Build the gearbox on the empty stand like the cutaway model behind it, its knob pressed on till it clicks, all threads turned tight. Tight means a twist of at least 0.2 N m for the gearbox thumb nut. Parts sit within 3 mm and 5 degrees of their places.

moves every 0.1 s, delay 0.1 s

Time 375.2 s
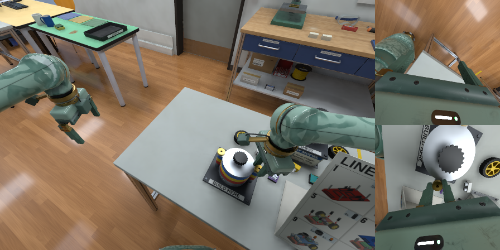C550 R557619309500600500494500600023e624556281 L416611341500600500506500600110e379558279 E500550

hold
R501500500500496499510
R501500500500478500509
R500500499500458500500
R500499499500448500500
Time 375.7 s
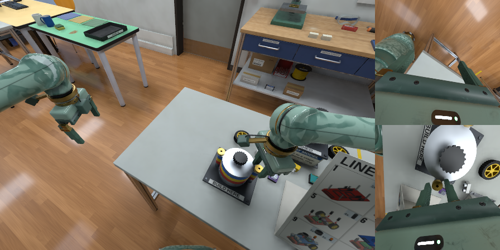C550 R558620309500600500482500598032e624556281 L416611341500600500506500600110e379558279 E500550

R500499499500446500500
R500499500500446501500
R500500500500446501500
R500500500501446501500
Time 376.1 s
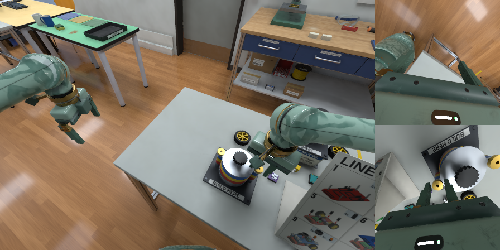C550 R558619309500600500418500558032e624558280 L416611341500600500506500600110e379558279 E500550

R500500499501446500500
R500500499500447500500
R500499500500447500500
R500500500500447501500
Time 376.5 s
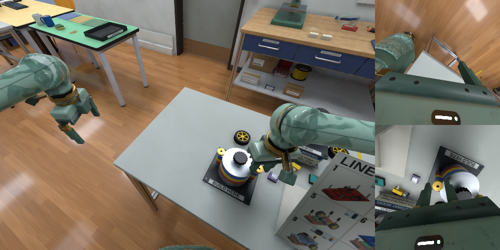C550 R558619309500600500402500483032e624560280 L416611341500600500506500600110e379558279 E500550

R500500499500451501500
R500500499500469500500
R500499500500492500487
R500499500500520500500
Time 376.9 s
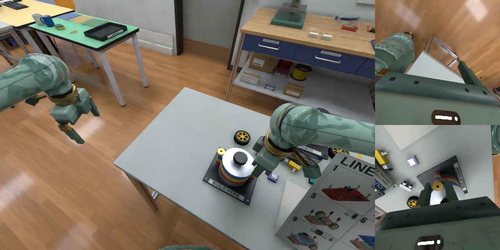C550 R558620309500600500432500426032e624562279 L416611341500600500506500600110e379558279 E500550

R500499500500542500500
R501499500500552499500
R501499500500554499500
R501499500500554499500
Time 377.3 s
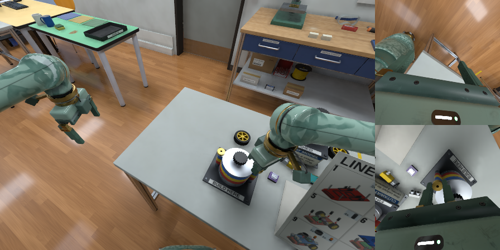C550 R557620309500600500406500466023e624561280 L416611341500600500506500600110e379558279 E500550

R501499500500553499500
R501499500500553499500
R501499500500553499500
R501499500500553499500
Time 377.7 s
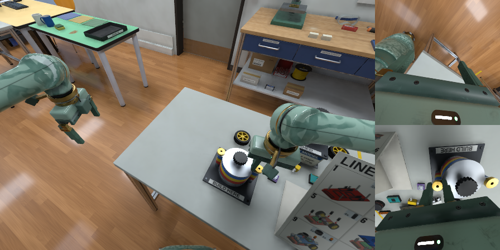C550 R557620309500600500410500543023e624559280 L416611341500600500506500600110e379558279 E500550

R501499500500553499500
R501499500500553499500
R501499500499550499500
R501499500499532499500
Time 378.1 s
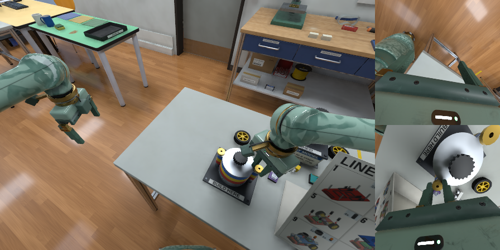C550 R557620309500600500466500594023e624557281 L416611341500600500506500600110e380558279 E500550

R501500500500509500510
R501500500500480500509
R500499499500458500500
R500499499500448500500
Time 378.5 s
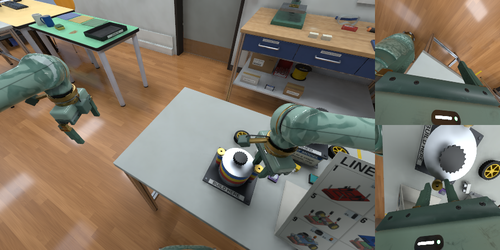C550 R558620309500600500482500598033e624557281 L416611341500600500506500600110e379558279 E500550

R500500499500447500500
R500500500500447500500
R500500500500446501500
R500500500500446501500
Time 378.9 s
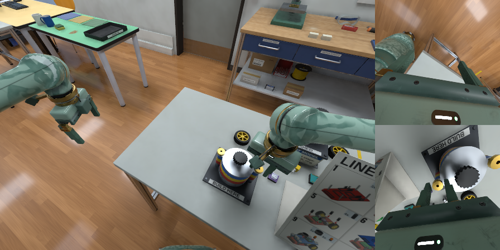C550 R558620309500600500419501558032e624558281 L416611341500600500506500600110e379558279 E500550

R500499499501447500500
R500499499501447500500
R500499500500447501500
R500500500500446501500
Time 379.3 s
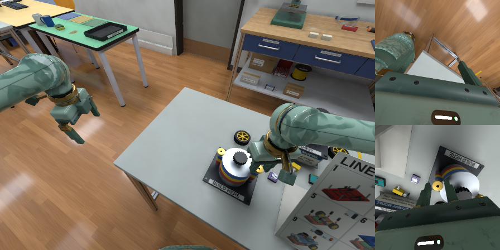C550 R558619309500600500401500483032e624560280 L416611341500600500506500600110e379558279 E500550

R500500500500450500500
R500500499500468500500
R500500499500492500487
R500500499500520500500
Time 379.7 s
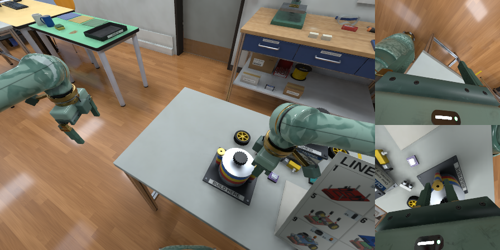C550 R558620309500600500433500426032e624562279 L416611341500600500506500600110e379558279 E500550

R500499500500542500500
R500499500500552500500
R500499500500554499500
R501499500500554499500
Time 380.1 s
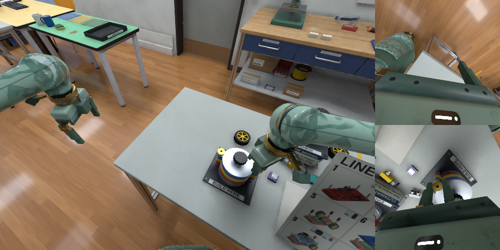C550 R557620309500600500406500466023e624561280 L416611341500600500506500600110e379558279 E500550

R501499500500554500500
R501499500500553499500
R501499500500553499500
R501499500500554499500
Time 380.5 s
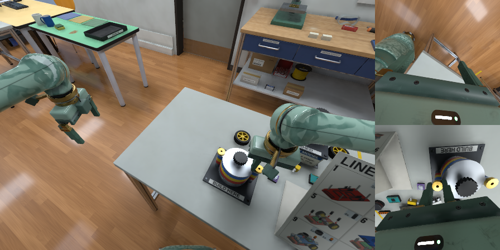C550 R557620309500600500410500543023e624559280 L416611341500600500506500600110e379558279 E500550

R501499500500554499500
R501499500500553499500
R501499500500550499500
R501499500500532500500
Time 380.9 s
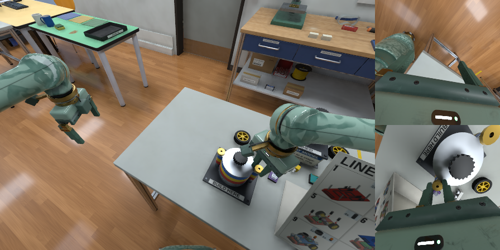C550 R557620309500600500466500594023e624557281 L416611341500600500506500600110e380558279 E500550

R501499500500508500510
R501499500500480500509
R500500499500458500500
R500500499500448500500
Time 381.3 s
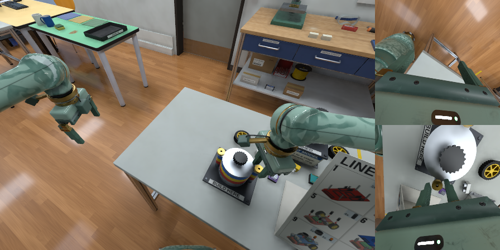C550 R558619309500600500482500598032e624556281 L416611341500600500506500600110e379558279 E500550

R500500499500446500500
R500499500500446500500
R500500500500446500500
R500500500500447501500
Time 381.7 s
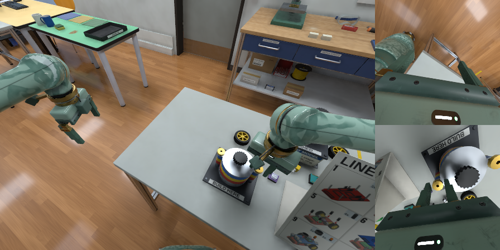C550 R558620309500600500418500558032e624558280 L416611341500600500506500600110e379558279 E500550

R500500499500447501500
R500499499501447500500
R500499500501446500500
R500500500500446501500
